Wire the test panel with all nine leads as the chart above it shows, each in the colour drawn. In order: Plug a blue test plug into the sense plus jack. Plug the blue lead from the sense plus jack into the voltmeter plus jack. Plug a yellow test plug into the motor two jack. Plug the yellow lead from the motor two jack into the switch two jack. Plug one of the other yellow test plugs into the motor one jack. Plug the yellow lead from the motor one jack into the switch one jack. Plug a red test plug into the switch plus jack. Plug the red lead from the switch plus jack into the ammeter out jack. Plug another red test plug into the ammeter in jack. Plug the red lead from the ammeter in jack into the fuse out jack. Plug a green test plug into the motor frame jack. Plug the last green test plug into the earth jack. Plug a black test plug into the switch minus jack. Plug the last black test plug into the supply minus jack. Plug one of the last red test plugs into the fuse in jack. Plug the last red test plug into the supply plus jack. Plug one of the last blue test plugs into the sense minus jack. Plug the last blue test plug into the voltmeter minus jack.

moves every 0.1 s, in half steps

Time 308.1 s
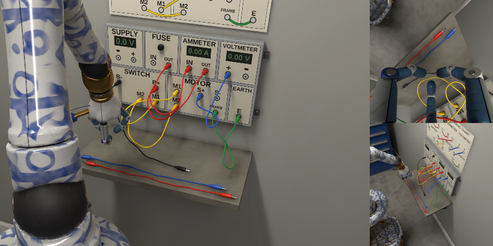C529 R454633463503596529498471596022t500481633i517510633m484509632e445518383

R582548444484512512500
R590546451485514510500
R598544458487514509500
R602540467488514508500
R606538479492516506500
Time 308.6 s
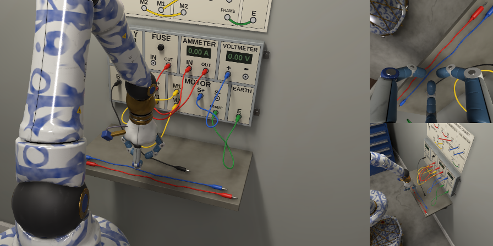C529 R478645451497598518512482598022t500481633i517510633m484509632e456521390

R604534489496518504500
R599530507497516504500
R590524524499514503500
R578520544500510500500e531538549
R562514558500508500500
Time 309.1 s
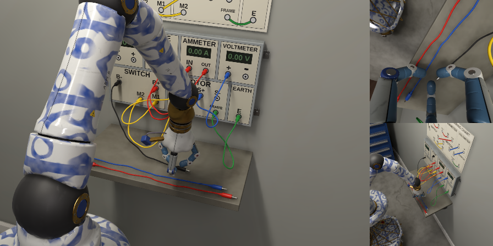C529 R502652456496599516524485596022t500481633i517510633m484509632e469529401

R546510562
R535506556
R523502542502502499500
R514502529
R506500513
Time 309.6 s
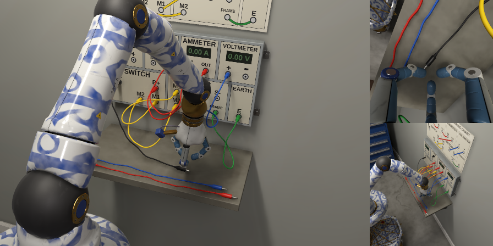C529 R509653467496599516526486595022t500481633i517510633m484509632e472537410

R502500504
hold
hold
R492504502
R483508506500502500500
R473518509500504500500
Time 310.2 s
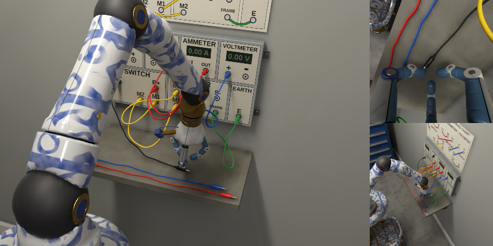C529 R507654469496599517527485595022t500481633i517510633m484509632e472537410

R468526512500506500500
R470530512
R477530512
R487526506
R495520503503502501500
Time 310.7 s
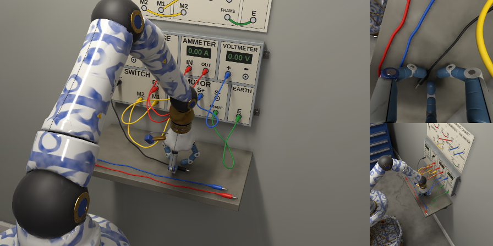C529 R501661471496599516529485595022t500481633i517510633m484509632e470541414

R500512500
R500508500500500500500
hold
hold
hold
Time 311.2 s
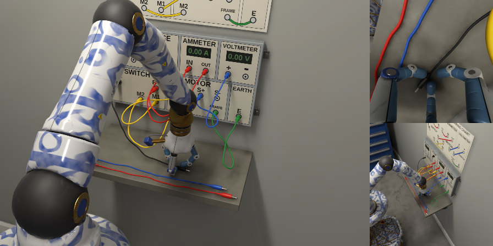C529 R501663471496598517530485594022t500481631i517510633m484509632e471541415

Rt500503501i496497500m504498500
hold
Rt500503501i496497500m504498500
Rt500503501i495497500m504498500
Rt500498501i495498500m499500500
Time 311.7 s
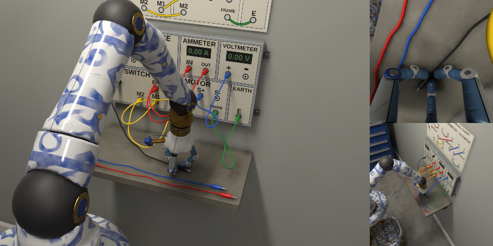C529 R501663471496598517530485594012t500485632i512507633m488508633e471542415

Ri495497500m499500500
Ri495497500
Ri495497499
Ri495497500
Ri495497500
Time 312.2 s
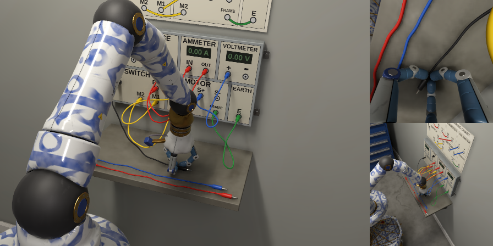C529 R501663471497598517530485594008t500484631i505503633m487508633e471542415

Ri495497500
Rt500500501i498499498m502499499
Rt500503500i496498496m506497497
Rt500506498i494496493m509495494
Ri493496494m508495495
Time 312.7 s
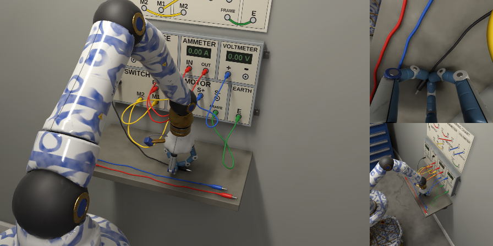C529 R501663471496598517530485594002t500486631i502501632m490506631e471542415

Rt500505498
hold
hold
R501502502t500505498i492495494m506496496
hold
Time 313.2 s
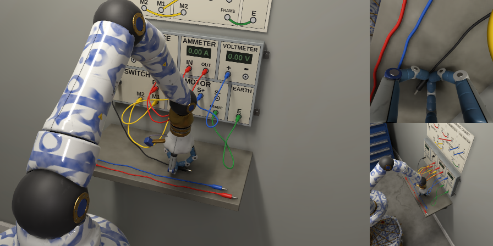C529 R501663471496598517530485594002t500487631i502501632m491505631e471542415

Ri493496495m506497497
Ri492495494m507496496
hold
hold
R502498499i492495493
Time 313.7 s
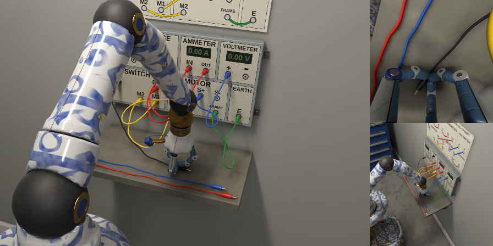C529 R501663471496598517530485594001t500487631i502501632m491505631e471542415

R499492498
R492482493502498499500i493495494m506497496
R483474484503494496500t500503499i495497496m503498498
R470466470504490496500t500502500i496497497m502499499
R456462461505484493500t500502499
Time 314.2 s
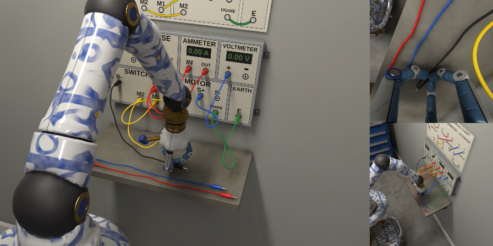C529 R497657467498598520524481595002t500487632i502502633m490506632e468536410

R443460457506478490500t500503499m503498498
R434460457505474488500t500500501i498498500m501499501
R429462466505470488500m504498501
R429462475504466489500
R431464487503464487500m506497499
